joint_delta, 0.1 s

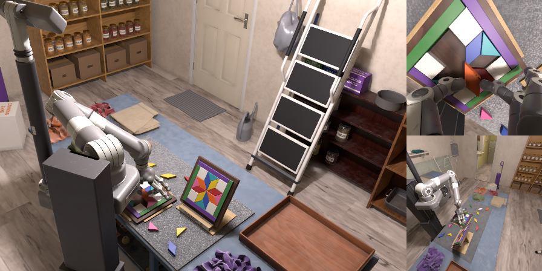R joints -63 84 -51 135 98 64 -24, 381 5 71, 3 -6 -100, 33 -94 7, 27, tips 0 -29 158, 30 111 168, 0 21 160, -30 110 168. Torso joints 982. Base. Camera -903 -674 1435, 79 25 -57, 34 -94 6

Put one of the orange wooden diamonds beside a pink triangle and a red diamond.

R497515524516537507471485t500501499i500500500m500497498r500500500 B500500500
